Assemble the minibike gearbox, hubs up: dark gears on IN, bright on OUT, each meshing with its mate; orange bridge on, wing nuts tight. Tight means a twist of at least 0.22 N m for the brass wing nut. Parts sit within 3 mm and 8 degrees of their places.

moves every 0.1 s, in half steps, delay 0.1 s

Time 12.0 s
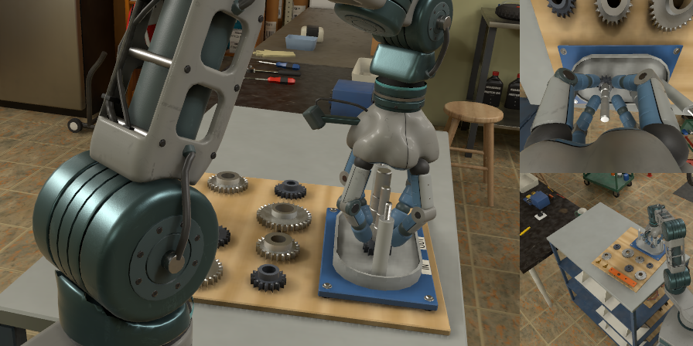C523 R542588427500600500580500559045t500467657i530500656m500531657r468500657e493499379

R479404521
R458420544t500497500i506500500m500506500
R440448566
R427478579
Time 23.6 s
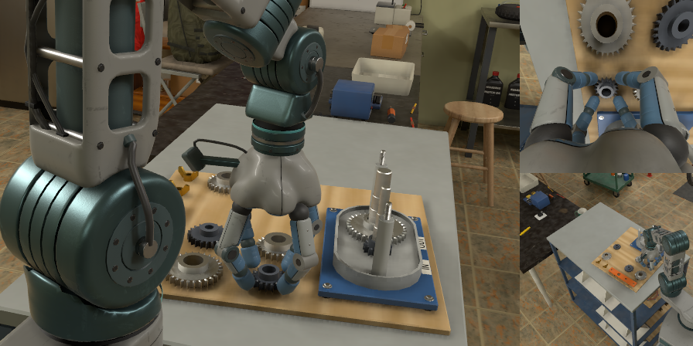C523 R507600415500600500580500560044t500468657i533500658m500531658r469500658e471494368

Rt500505500i495500500m500494500r503500500
Rt500502500i495500500m500500499r501500499
Rt500505498i492500497m500491496r510500496
Rt500506498m500489496r511500496
Rt500505498
Rm500492497
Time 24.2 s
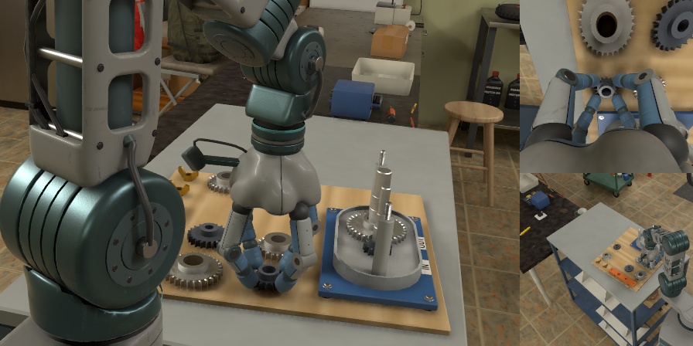C523 R507600415500600500580500560035t500472657i528500657m500527657r473500657e470494367

Rt500504499i495500498m500495498r506500498
Rt500504499i495500499m500494498r506500498
Ri495500498m500493497r507500497
Rt500504499i493500498m500492497r508500497
Rt500504498i492500497m500490496r510500496
Ri491500496m500489495r511500495
hold
Rt500506497i489500495m500487494r513500494
R498498501t500507497i487500494m500486493r514500493
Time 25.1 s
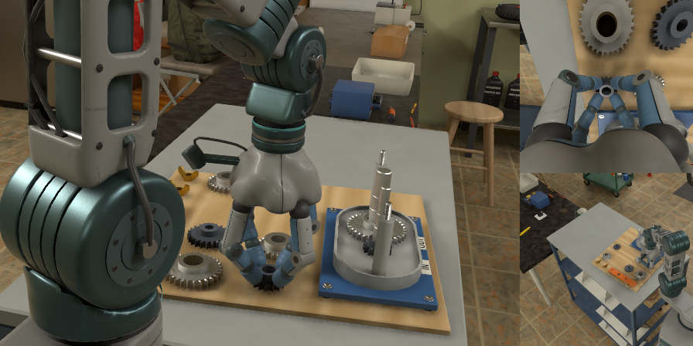C523 R507599415500600500580500560025t500477655i523500655m500522656r479500656e470494367

R498482501i486500494m500485493r516500493
R501456502t500508496i485500493m500483492r517500492
R504430499t500509496i484500492m500482491r518500491
R511410501t500510495i483500491m500481490r519500490
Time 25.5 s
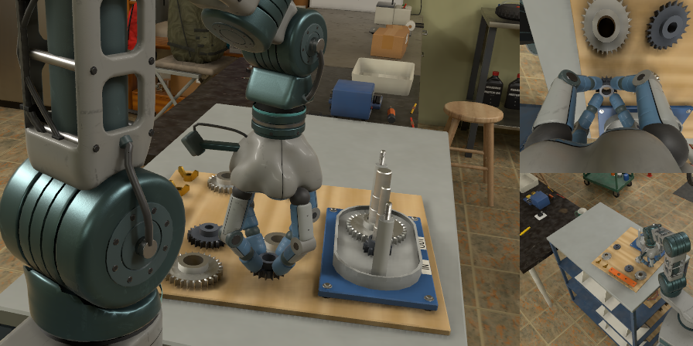C523 R507593415500600500580500560025t500478655i523500655m500521656r479500656e469494365

R518402507i482500491m500480490r520500490
R531404511t500511495i481500490m500479489r521500489
R551412517t500512494i480500489m500478488r522500488
R570432522t500513494i479500489m500477487r523500487
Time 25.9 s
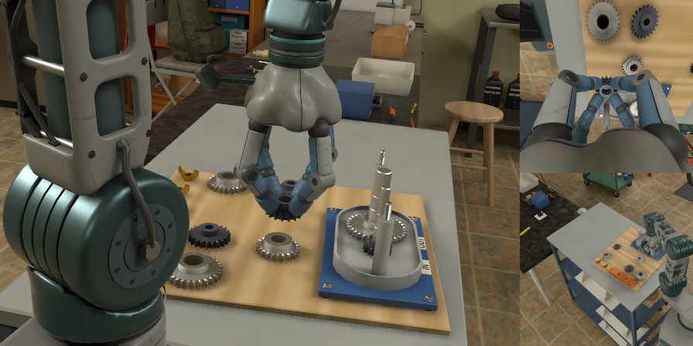C523 R512573416500600500580499560025t500478655i523500655m500521656r479500656e466494361

R587460529t500514493i477500488m500476486r524500486
R598484533i476500487m500475485r525500485
R601498533t500515492i475500486m500474484r526500484
R590508529t500516492i474500485m500473484r527500484
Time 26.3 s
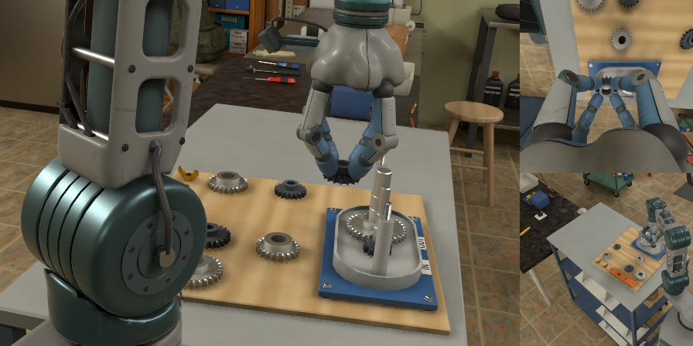C523 R530566422500600500580500560025t500478655i523500655m500521656r479500656e479494369

R567514522t500516491i473500484m500472482r528500482
R540514512t500517491m500471482r529500482
R516508505i471500483m500470481r530500481
Rt500519490i470500482m500469480r531500480
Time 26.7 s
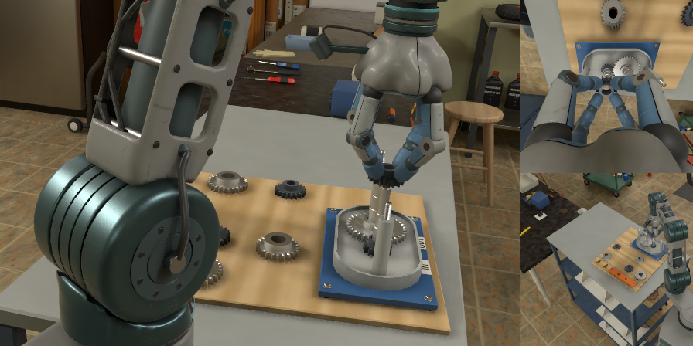C523 R542568426500600500580500560025t500478655i523500655m500521656r479500656e491497376

Rt500519489i469500481m500468479r532500479
Rt500520489i468500480m500467478r533500478
Rt500521488i468500479m500466477r534500477
R500510500i467500478m500465476r535500476
R498520501t500522487i466500477m500464475r536500475
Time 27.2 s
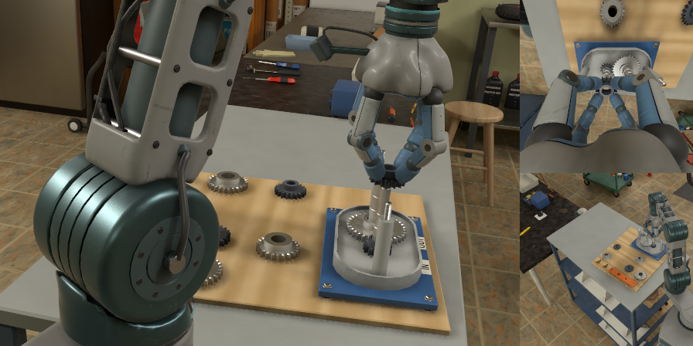C523 R542568426500600500580500560025t500478655i523500655m500521656r479500656e491497376

R498528501i465500476m500463474r537500474
R500534500t500523486i464500475m500463473r537500473
R502546499
R500554500
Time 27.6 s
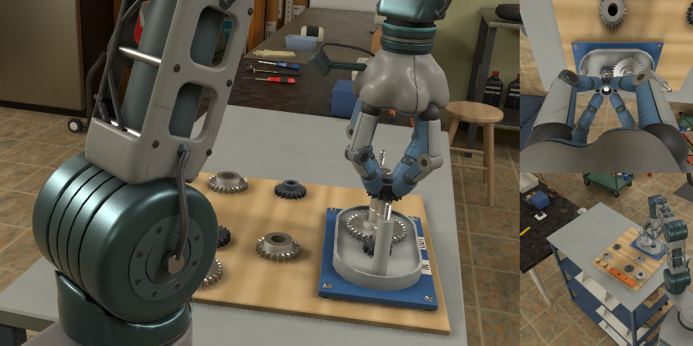C523 R542574426500600500580500560025t500478655i523500655m500521656r479500656e491498377

R500554500
R499546498
R499536498
R500528500
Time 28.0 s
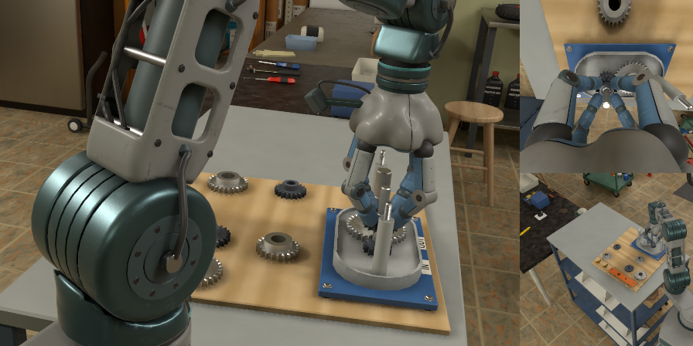C523 R542585426500600500580500560025t500478655i523500655m500521656r479500656e493499378

R500516500
hold
hold
Rt500519489i469500480m500468478r532500478
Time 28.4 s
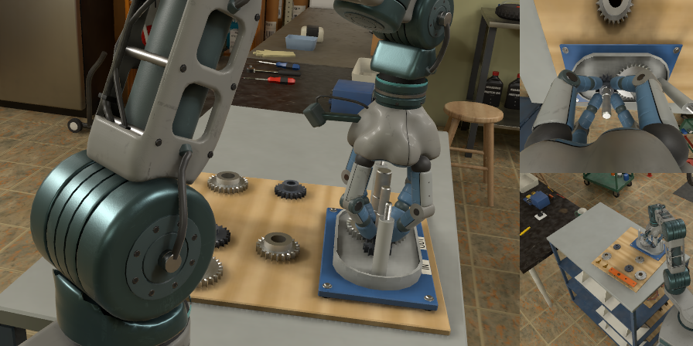C523 R542589426501600500580499560025t500478655i523500655m500521656r479500656e493499379

R500500500t500500498i491500494m500491493r509500493
R500494500t500478502i519500501m500520501r480500501
R500484500t500473503i530500502m500531502r469500502
R499460498t500471503i534500503m500534503r465500503
R497438500t500486500i519500501m500520501r480500501
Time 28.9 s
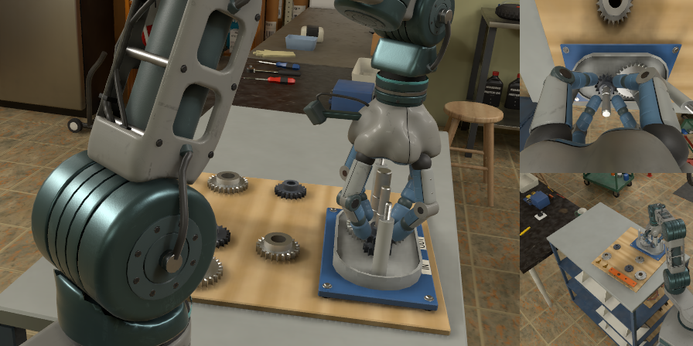C523 R542587426500600500580500560053t500461657i534500656m500534656r466500656e493499379

R489418499t500495500i507500500m500507500r493500500
R472410496
R440428493
R409458489
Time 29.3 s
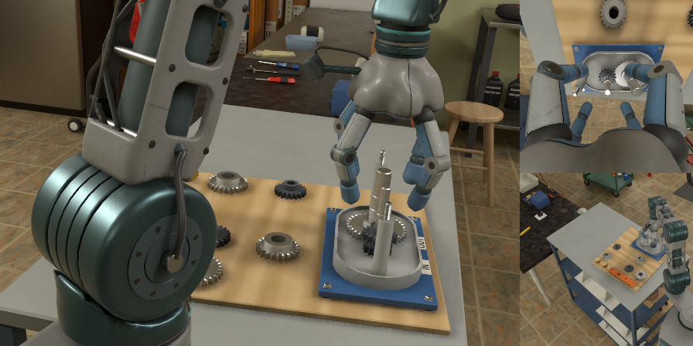C523 R540572426500600500580499560086t500448658i553500657m500553658r447500658e488497375

R391482485
R387496483
R388508485
R388516485
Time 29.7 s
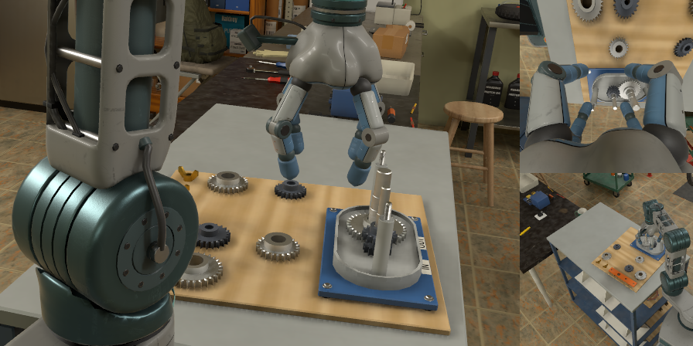C523 R519566423501600501580499560086t500448658i553500657m500553658r447500658e473494367

R392526484
R398538485
R407556488
R421572490
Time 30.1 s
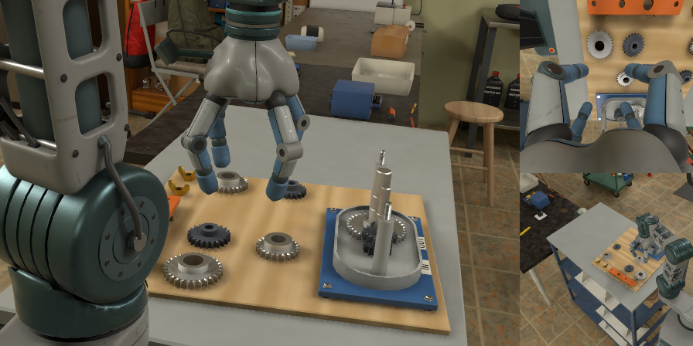C523 R496571420501600500580499559086t500448658i553500657m500553658r447500658e460494358

R444582493
R466582496
R485562497
R495538496
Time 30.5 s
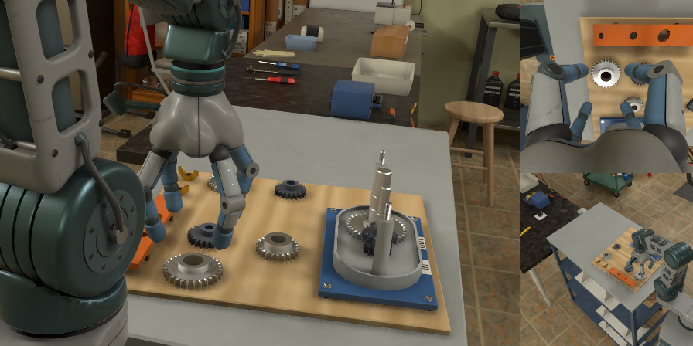C523 R484588418501600500580500560086t500448658i553500657m500553658r447500658e456494358

R499518498
R501508502
R501504502
hold
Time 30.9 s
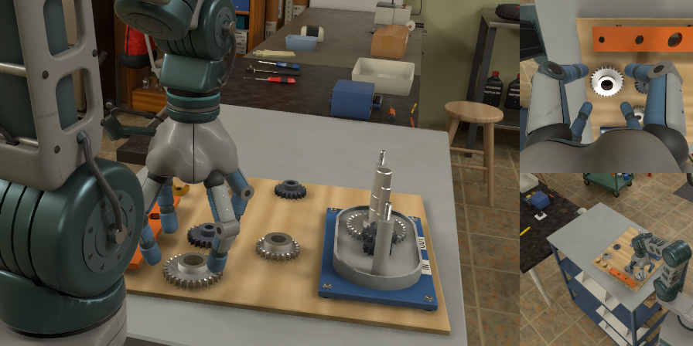C523 R483593418500600500580500560086t500448658i553500657m500553658r447500658e457494360

hold
hold
R500512500t500505500i495500500m500495500r505500500
R503526500
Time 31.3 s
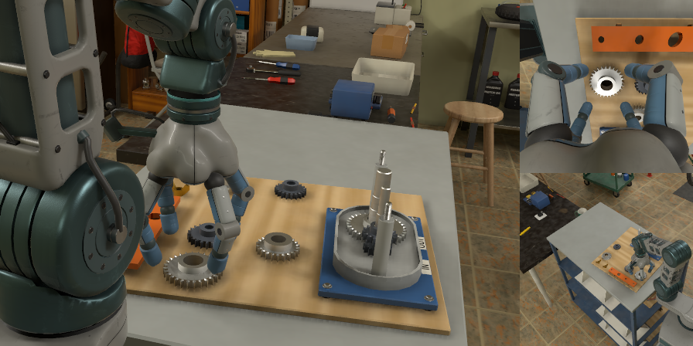C523 R483594418500600500580500560086t500448658i553500657m500552658r447500658e457494360

R503532500t500505500i495500500m500495500r505500500
R501528502t500505500i495500500m500495500r505500500
R500516500t500506500i495500500m500495500r505500500
Rt500506500i495500500m500495500r505500500
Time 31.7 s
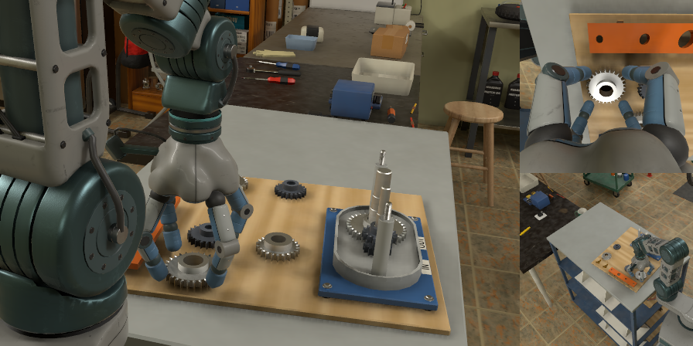C523 R483600418500600500580500560073t500454658i547500657m500547658r453500658e458494364

Rt500506500i495500500m500494500r505500500
R500500500t500500499i495500500m500499500r505500500
Ri495500500r500500499
Rt500508498i492500498m500490497r509500498
Ri493500498
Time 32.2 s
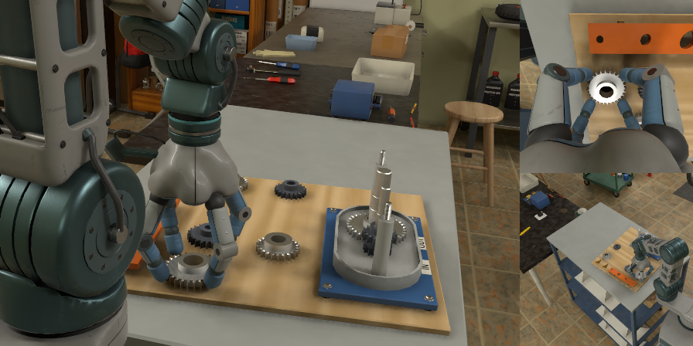C523 R483600418500600500580500560069t500457657i542500658m500544658r456500658e459494364

Rt500507499i493500498
Rt500505499r508500498
Rt500504499i494500499m500494499r507500498
Rt500504499i494500499m500493499r507500498
Rt500505499i493500498m500492498r507500498
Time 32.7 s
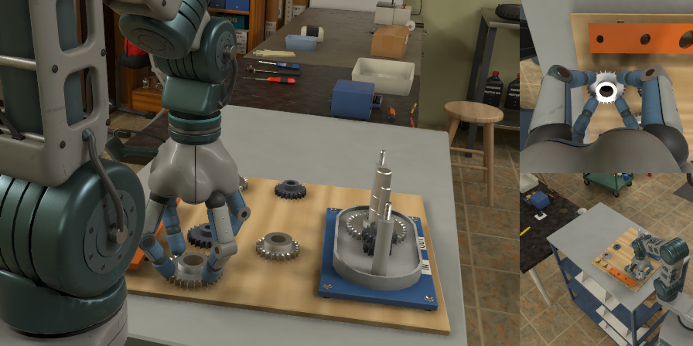C523 R483599418500600500580500560053t500464656i536500656m500536656r464500656e458494364

Rt500506499i492500498m500491498r509500498
Rt500507498i491500497m500490497r510500497
Ri489500497m500488497r511500497
R500496500t500508497i488500496m500487496r512500496
R500482500t500509498i487500496m500486496r514500496
R502454503t500510497i486500495m500485495r515500495
R507426502t500511496i484500494m500483494r516500494
R516408505500498500500t500512496i483500494m500482494r517500494
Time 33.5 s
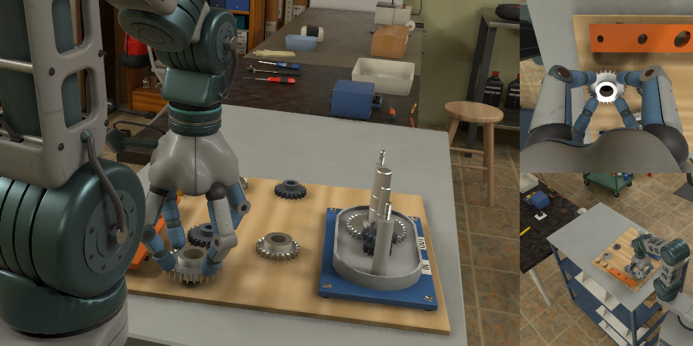C523 R484595418500600500580500560053t500464656i536500656m500536656r464500656e457494361

R530402510i482500494m500481493r519500493
R548406516500498500500t500513495i481500493m500480492r520500492
R567418525498498501500t500514495i479500492m500478492r521500492
R581438531498496501500t500515494i478500491m500477491r522500491
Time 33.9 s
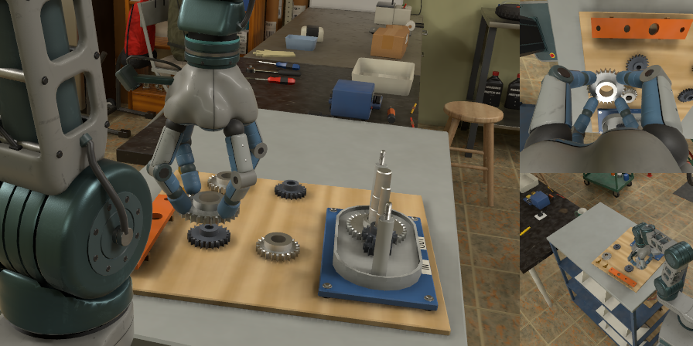C523 R489576420500600501580499561053t500464656i536500656m500536656r464500656e457494357

R592458535500496500500t500516494i477500490m500476490r523500490
R597476534i476500490m500475490r525500490
R600488535502498499500t500517493i475500489m500474489r526500489
R604496537502496499500t500518493i474500489m500473488r527500488
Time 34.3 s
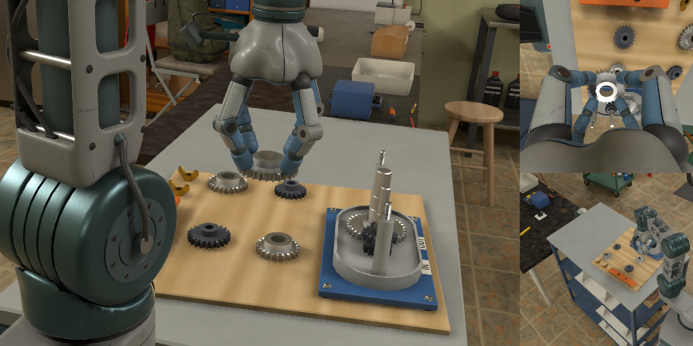C523 R508566427500600500578501562053t500464656i536500656m500536656r464500656e468494367

R604500537t500519492i473500488m500472487r528500487
R602502535500498500500i471500487m500470487r529500487
R601504536502498499500t500520492i470500486m500469486r530500486
R590506532502498499500t500521491i469500486m500468485r531500485
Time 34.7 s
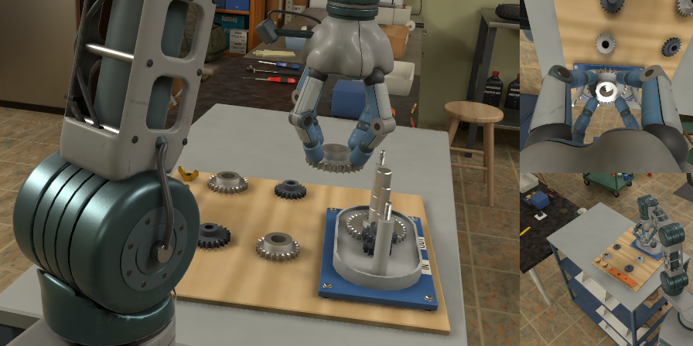C523 R529566435499600500577501564052t500464656i536500656m500536656r464500656e484497379

R567512525t500522491i468500485m500467484r532500484
R538510514t500523490i467500484m500466483r533500484
R515504506i466500483m500465482r534500483
Rt500524489i465500482m500464481r535500482
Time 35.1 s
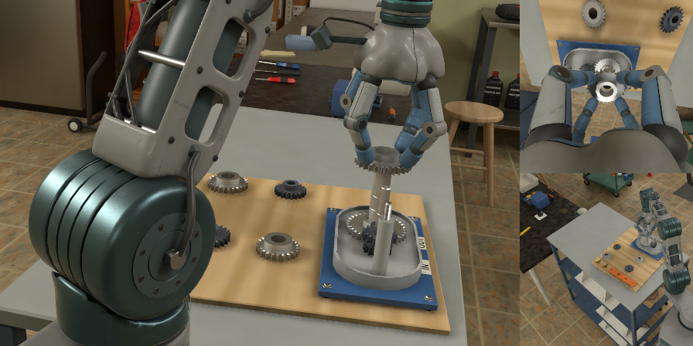C523 R544568440499600500576501565052t500465656i536500656m500536656r464500656e497503386

R500498500t500525489i464500482m500463481r536500481
Ri463500481m500462480r537500480
R499500498t500526488i462500480m500461479r538500479
R498510497t500527487i461500479m500460478r539500478
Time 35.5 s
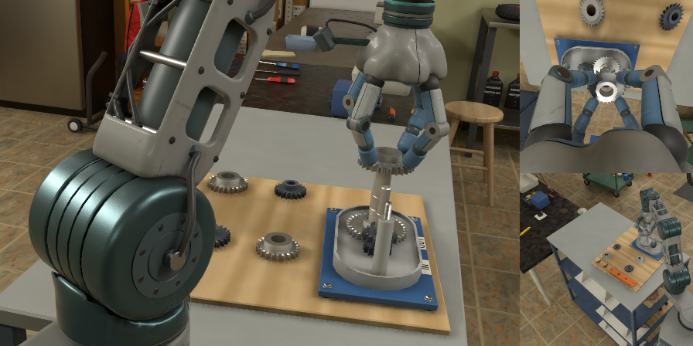C523 R544568440500600500576500565052t500465656i536500656m500536657r464500656e497503386

R496522498
R497536500499498498500
R500546500
R500554500500500500500
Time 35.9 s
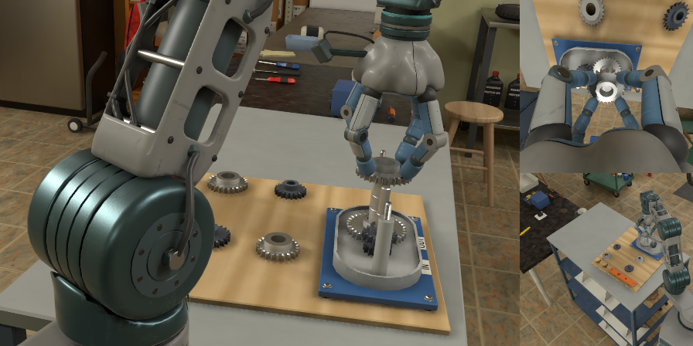C523 R544573440500600500576500565052t500465656i536500656m500536657r464500656e496503386

R500556500
R499548498
R499534498
R499516498
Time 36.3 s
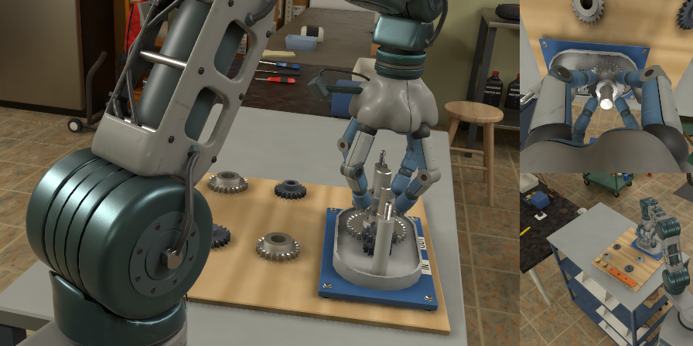C523 R544585440500600500576500565052t500465656i536500656m500536657r464500656e497504387

hold
hold
hold
R499506498
R499512498
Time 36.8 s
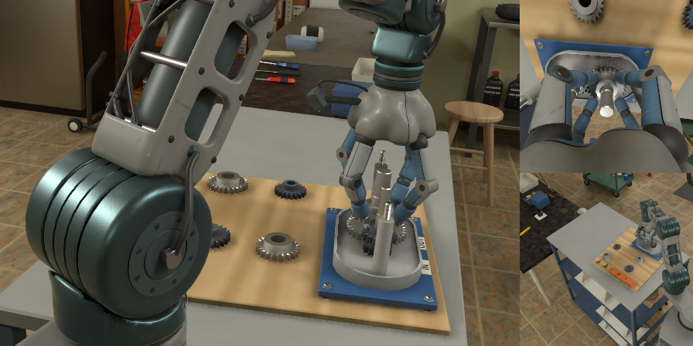C523 R544587440500600500576500565052t500465656i536500656m500536657r464500656e497504388

R500510500
hold
hold
Rt500524489i465500482m500464481r536500481
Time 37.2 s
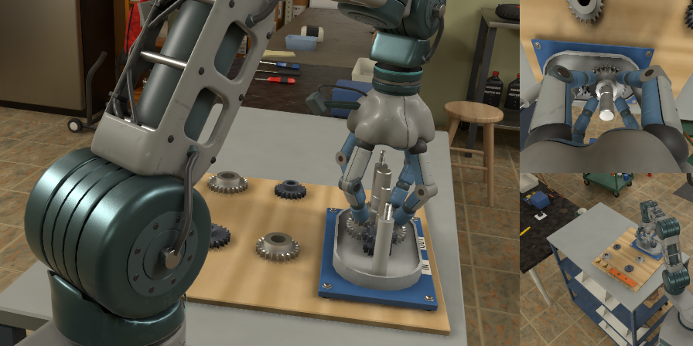C523 R544588440500600500576500565052t500465656i536500656m500536656r464500656e497504388

R500500500t500512495i480500492m500480492r520500492
R500494500t500497500i500500499m500500499r500500499
R500484500t500492501i508500501m500508501r492500501
R499458498t500490501i509500501m500509501r490500501
R497434500t500493502r491500502
R491414512t500498501i504500501m500504501r496500501
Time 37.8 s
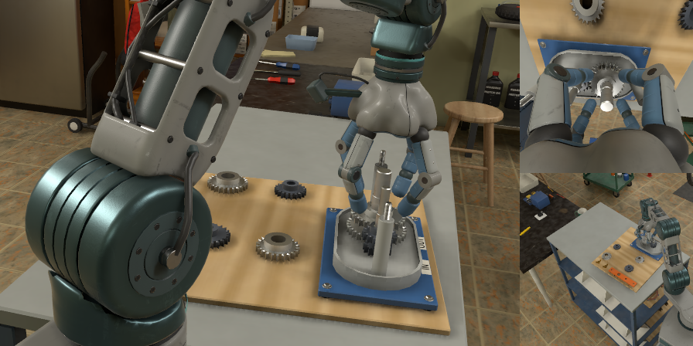C523 R544583440500600500576500565067t500457657i542500657m500542657r458500657e497504387

R483410528500502500500i501500500m500501500
R465432557500504500500r501500500
R449464582
R439492597498504501500
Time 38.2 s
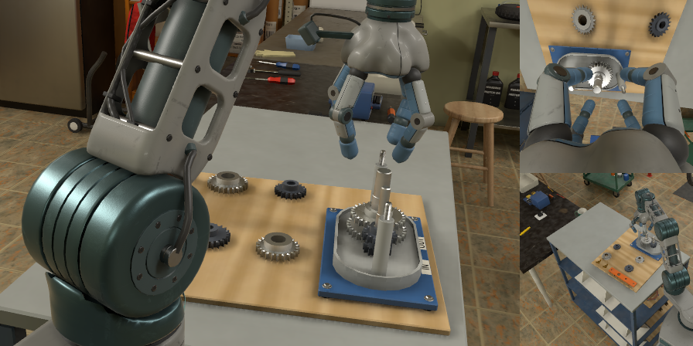C523 R539567448500600501577499564069t500456658i544500657m500544657r456500658e495504389

R435508600
R439524597500504500500
R442538592e493554566
R449558584502502499500e492554559
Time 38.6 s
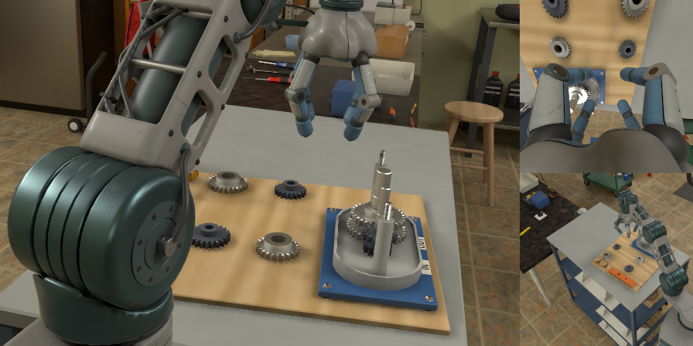C523 R526569468500600500579500562069t500456658i544500657m500544657r456500658e493513403

R458574570502504499500e486550551
R469586551e481538537
R478588534502502499500e487522523
R493568513e496508511
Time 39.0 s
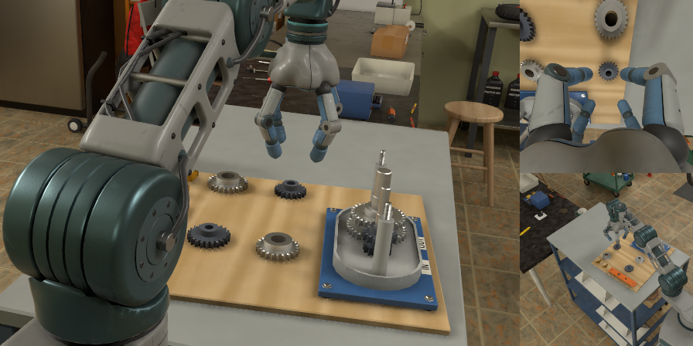C523 R518585481500600499580500560069t500456658i544500657m500544657r456500658e490523414

R500544503
R500522500
R498510501
hold
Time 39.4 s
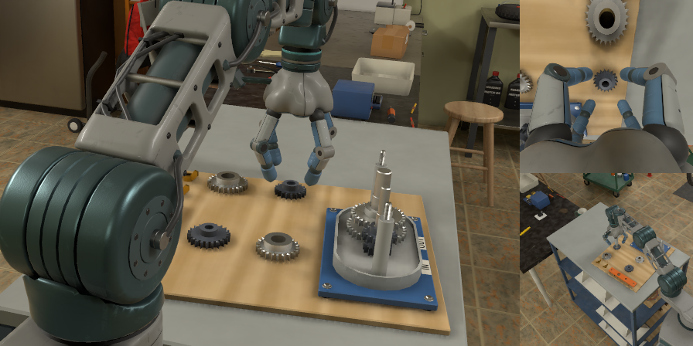C523 R517593482500600500580500560069t500456658i544500657m500544657r456500658e489524415

hold
hold
R499514498t500506500i496500500m500495500r505500500
R498526497
R498532497t500506499r505500499
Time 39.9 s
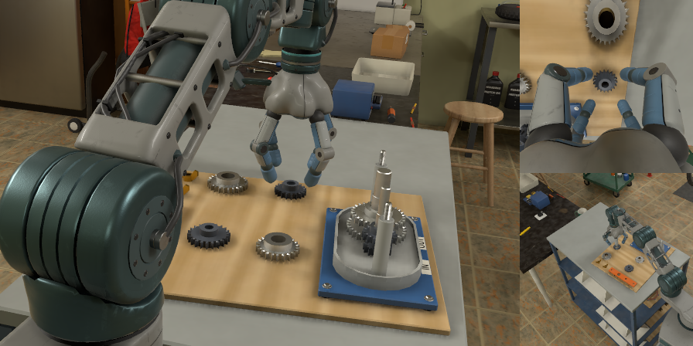C523 R517594482500600500580500560067t500457658i544500657m500544657r457500658e489524415

R499528498t500506500i496500501m500495500r505500500
R502518499t500505500i496500500m500495500r505500500
Rt500505500i496500500
Rt500505500i495500500m500495500r505500500
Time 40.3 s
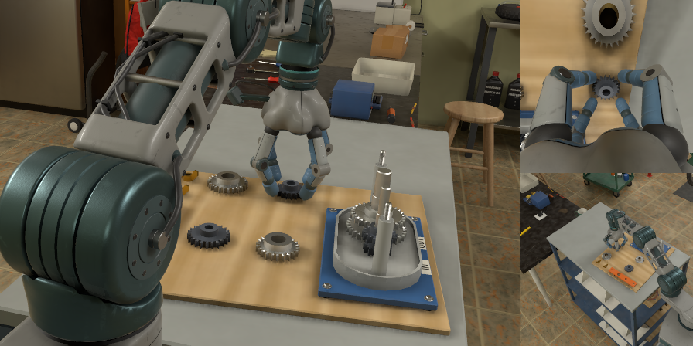C523 R517600482500600500580500560053t500465658i539500658m500537657r463500657e489524416

Rt500501500i495500500m500496500r505500500
Ri495500500m500496500r505500500
Ri495500500m500495500r501500500
Ri495500500m500501500
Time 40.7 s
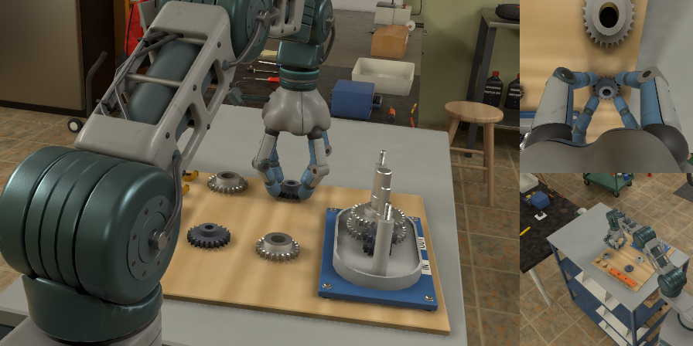C523 R517600481500600500580500560047t500467658i533500657m500533657r467500658e489524415

Rt500506498i493500498m500493498r509500497
Rt500507498i493500497m500492497r510500497
Ri493500497
Ri493500498
Rt500504499i495500499m500495499r506500498
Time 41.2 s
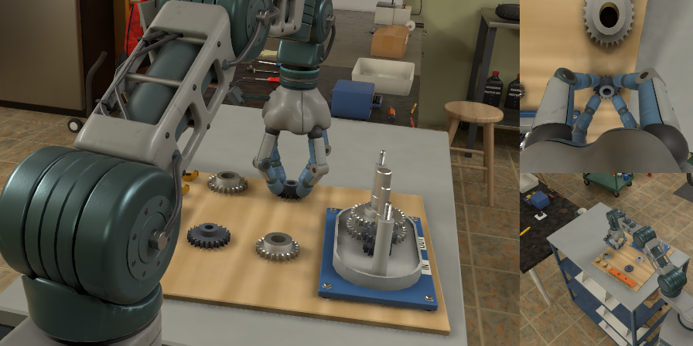C523 R517599481500600500580500560036t500472656i527500656m500527656r473500656e489524415

Ri495500498m500494498r506500498
Rt500504499i494500498m500493498r507500498
Rt500503499i493500497m500492497r508500497
Rt500504498i491500496m500491496r509500496
Ri490500496m500490496r510500496
Rt500505498i489500495m500489495r512500495
Rt500506498i488500495m500487495r513500495
R498496501t500507497i486500494m500486494r514500494
R498478501i485500493m500485493r515500493
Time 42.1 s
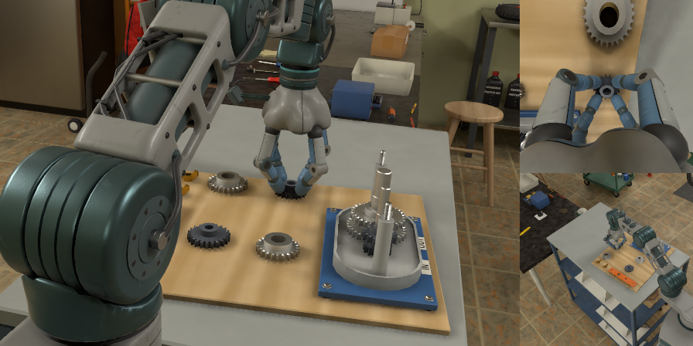C523 R517599481500600500580499560032t500475655i526500656m500526656r475500656e489524415

R502448499t500508496m500484492r516500492
R506418491t500509496i483500492m500483492r518500492
R512402476t500510495i482500491m500481491r519500491
R517398459t500511495i481500490m500480490r520500490
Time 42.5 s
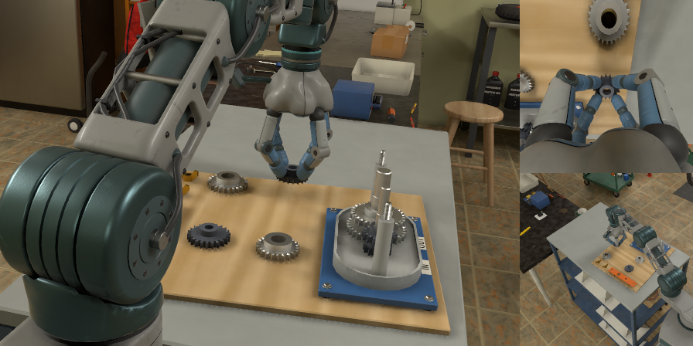C523 R517590481500600500580499560032t500475655i526500656m500526656r475500656e489522414

R527408439i480500490m500479490r521500490
R536424422t500512495i479500490m500478489r522500489
R544444409t500513494i477500489m500477488r523500488
R546464399t500514493i476500488m500476487r524500487
